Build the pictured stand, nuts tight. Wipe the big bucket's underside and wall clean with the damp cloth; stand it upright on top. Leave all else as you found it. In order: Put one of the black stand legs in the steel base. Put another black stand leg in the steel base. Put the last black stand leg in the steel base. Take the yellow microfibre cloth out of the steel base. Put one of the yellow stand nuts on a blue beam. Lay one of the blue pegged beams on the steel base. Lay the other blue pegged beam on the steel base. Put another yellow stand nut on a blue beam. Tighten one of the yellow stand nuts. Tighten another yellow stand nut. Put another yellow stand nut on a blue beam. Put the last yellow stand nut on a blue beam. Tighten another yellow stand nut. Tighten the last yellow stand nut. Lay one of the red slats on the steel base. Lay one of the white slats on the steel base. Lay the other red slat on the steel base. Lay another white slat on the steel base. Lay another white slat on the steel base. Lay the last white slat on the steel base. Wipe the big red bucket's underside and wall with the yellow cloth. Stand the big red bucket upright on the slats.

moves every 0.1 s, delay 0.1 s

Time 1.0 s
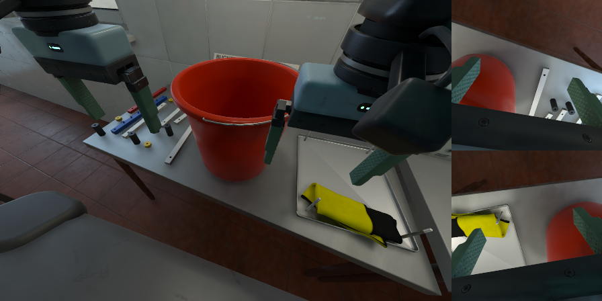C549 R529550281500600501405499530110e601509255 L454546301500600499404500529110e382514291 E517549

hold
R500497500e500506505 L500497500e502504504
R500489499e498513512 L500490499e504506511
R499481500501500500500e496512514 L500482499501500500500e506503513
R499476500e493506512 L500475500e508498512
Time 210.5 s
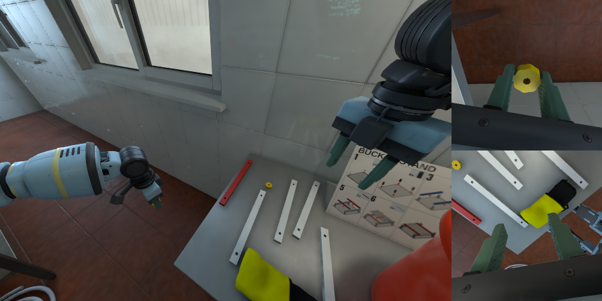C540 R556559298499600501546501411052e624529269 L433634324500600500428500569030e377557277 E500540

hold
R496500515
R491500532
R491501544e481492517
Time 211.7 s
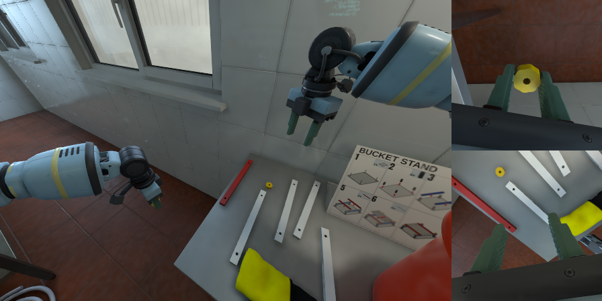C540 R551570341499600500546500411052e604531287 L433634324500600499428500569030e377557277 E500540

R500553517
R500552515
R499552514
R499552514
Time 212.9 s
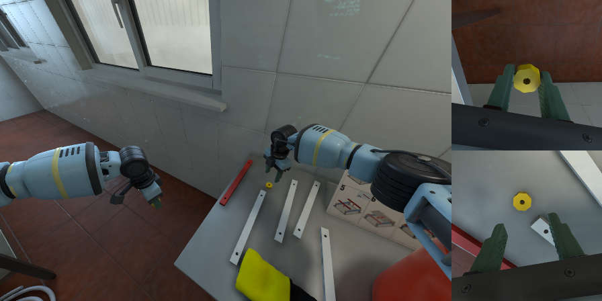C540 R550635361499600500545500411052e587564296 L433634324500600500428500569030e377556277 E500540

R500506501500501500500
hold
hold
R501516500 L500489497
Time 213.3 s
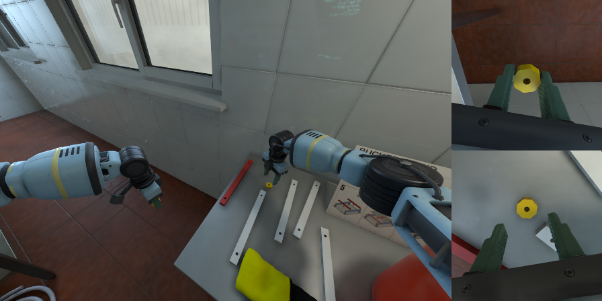C540 R550642363499600500544501410052e584567296 L433634324500600500428500569030e377556277 E500540

R502531501 L500479495
R501534500500499500500 L500477495
R500529500 L500481495499500500500
R501517500 L500489497
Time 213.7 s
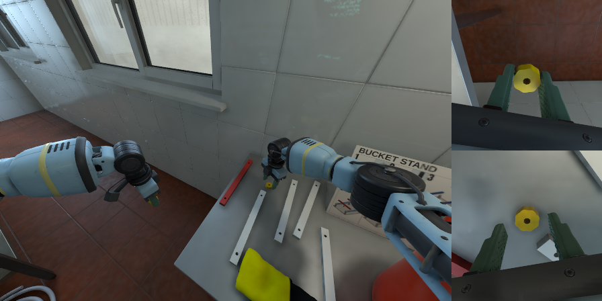C540 R551652363499600500545500411052e580573296 L433627323500600500428500569030e375554275 E500540

R500506501
hold
L500500500
R500500499500500500469
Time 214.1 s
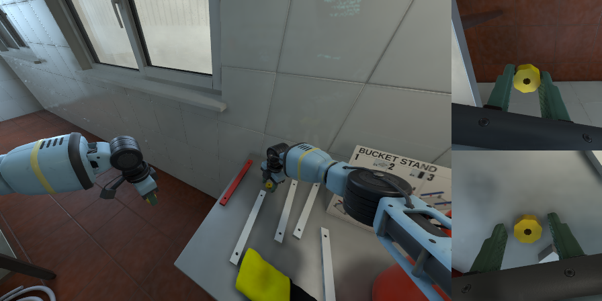C540 R551657363499600500545501411052e578575296 L433624322500600499428501569030e375553275 E500540

hold
hold
hold
hold
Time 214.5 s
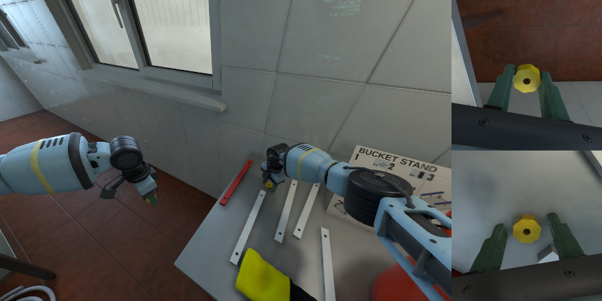C540 R551657363499600500545501411052e578575295 L433624322500600499428501569030e375553275 E500540

hold
hold
hold
R500497500
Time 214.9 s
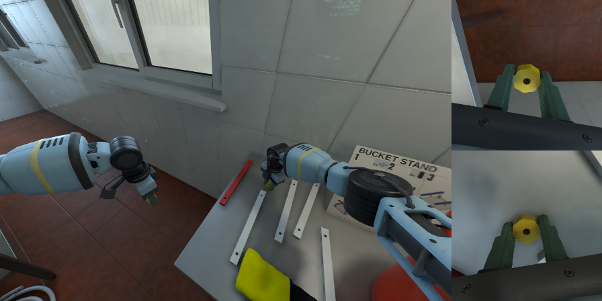C540 R551657363499600500545501411031e578575295 L433624322500600499428501569030e375553275 E500540

R500482500
R501465500
R501454501
R501450500
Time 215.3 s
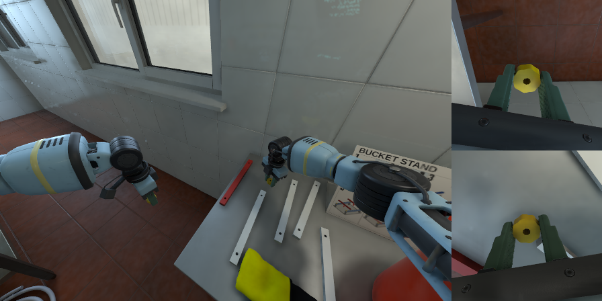C540 R551649363499600501545501411031e582571296 L433624322500600499428501569030e375553275 E500540

R500449500
R500450500
R500449500
R500449499
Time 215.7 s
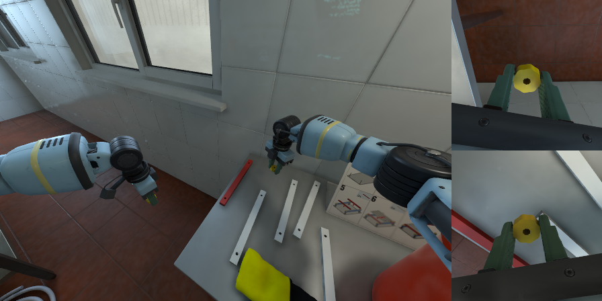C540 R551624363499600501545501411031e588560296 L433624322500600499428501569030e375553275 E500540

R501449500
R501450500
R500449500
R500449500
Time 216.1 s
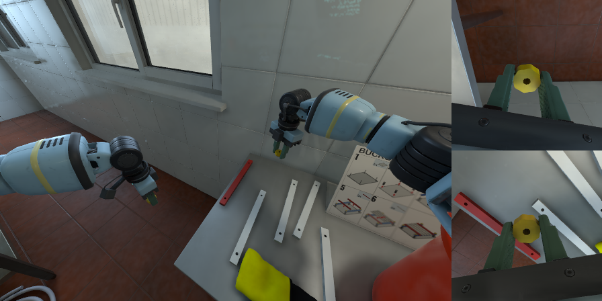C540 R551601363499600501545501411031e590549296 L433624322500600499428501569030e375553275 E500540

R500450500
R500450499
R502450495
R504452490
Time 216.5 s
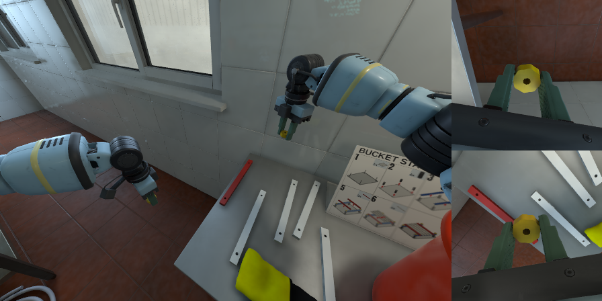C540 R552579362499600500545501411031e589538295 L433624322500600499428501569030e375553275 E500540

R508458480e514476489
R511465469
R514476460
R515487455e540489475 Le500501500
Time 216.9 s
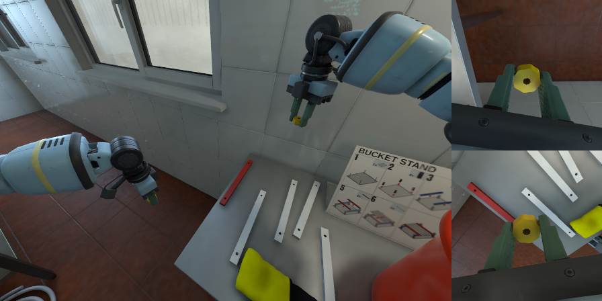C540 R555563354499600501545501411031e595529291 L433624322500600499428501569030e375553275 E500540

R516495452e539490472
R515499453
R513501460
R510501469
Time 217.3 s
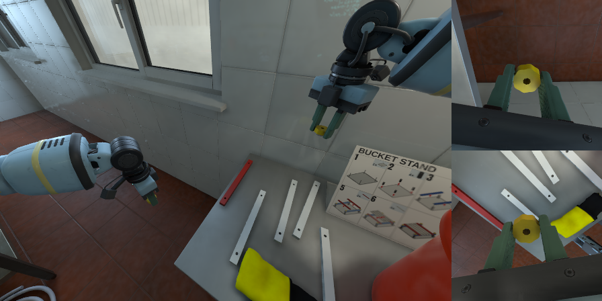C540 R562559332499600501545501411031e612526279 L433624322500600499428501569030e375553275 E500540

R506502482
R502501494
hold
hold
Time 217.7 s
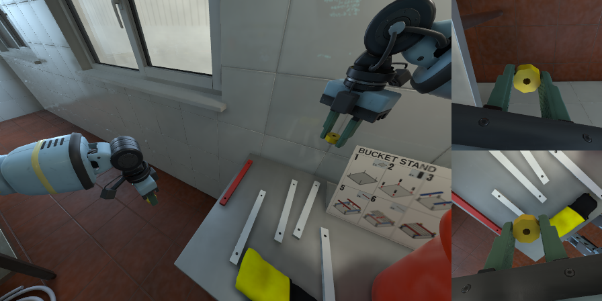C540 R564560325499600501545501411031e618527274 L433624322500600499428501569030e375553275 E500540

B499499500
B492495501
B480488502
B468481504
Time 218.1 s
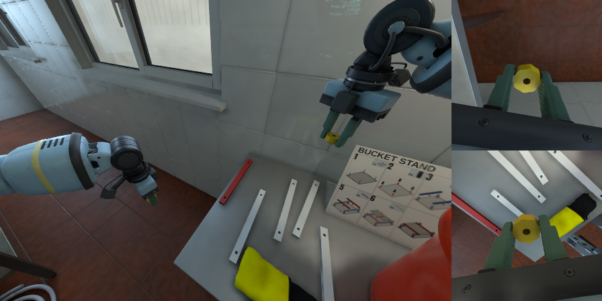C540 R564560325499600500545500411031e618526274 L433624322500600499428501569030e375553275 E500540

B458475506
B453472506
B455472506
B462476505
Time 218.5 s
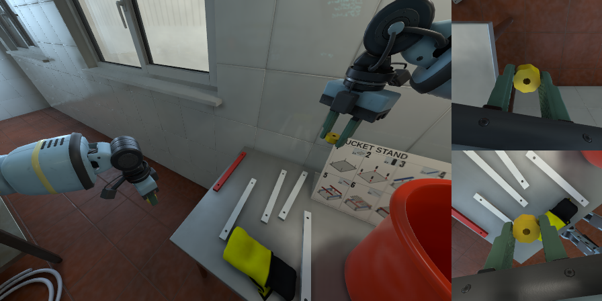C540 R564560325499600500545501411031e618527274 L433624322500600499428501569030e375553275 E500540

B473483504
B486492502
B497498500
B500499500
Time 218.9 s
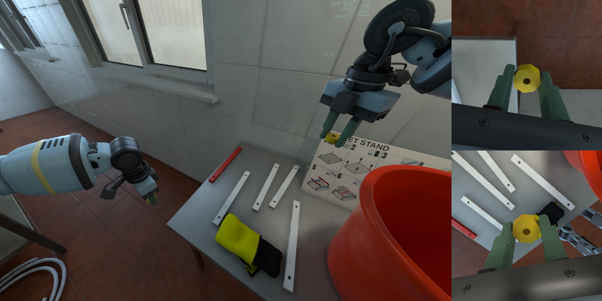C540 R564560325499600501545501411031e617527275 L433624322500600499428500569030e374553276 E500540

B498496501
B495493501
B493490501
B491488501
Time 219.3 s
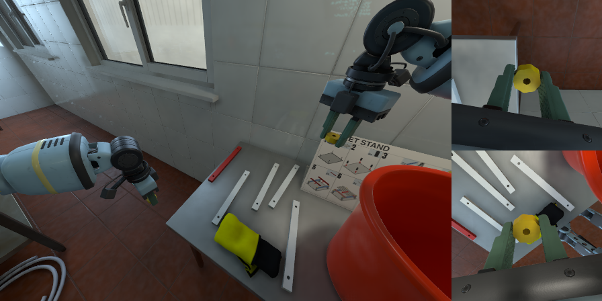C540 R564560325499600500545501411031e617527275 L433624322500600499428501569030e374553275 E500540

B490486502
B489484503
B488482503
B486480503
